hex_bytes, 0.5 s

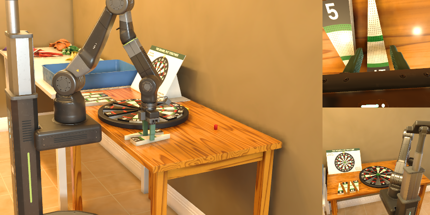R -42 672 1901, 0 100 0, 47 0 -89, 55. Base. Camera 700, 1 28 96, 100 -2 0

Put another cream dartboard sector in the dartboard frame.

7FF803814800800800B62800800800
